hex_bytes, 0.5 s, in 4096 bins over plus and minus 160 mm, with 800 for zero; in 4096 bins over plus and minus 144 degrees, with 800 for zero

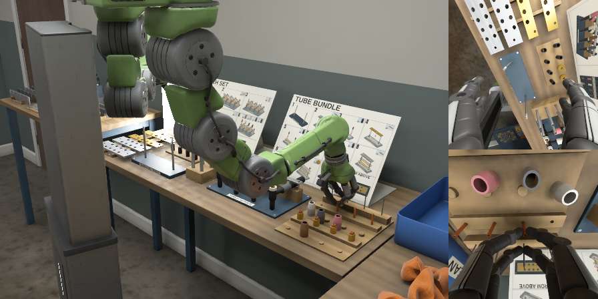R 349 623 1224, 25 94 24, -71 0 71, 3, tips 18 -7 147, 18 12 147, -18 6 147, -18 -8 146. L -257 460 1661, 0 100 0, 92 0 40, 126, tips 18 74 147, 18 -74 147, -18 -74 147, -18 74 147. Base. Camera 1529, 0 35 93, 100 0 0

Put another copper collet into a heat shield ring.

76E7FC67A800800800FFF800800800800800800800800800800800800800800800800800800000800800800800800800800800800800800800800800800
